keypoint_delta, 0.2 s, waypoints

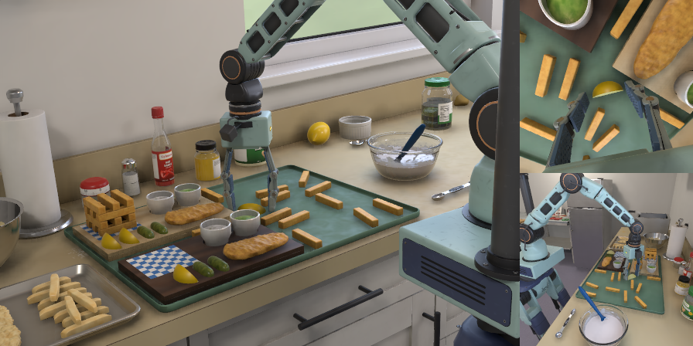R -47 512 1354, 0 100 -1, -99 0 14, 71. Base. Camera 541, -2 32 95, 100 6 0

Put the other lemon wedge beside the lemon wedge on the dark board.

R500503500499500501499499501
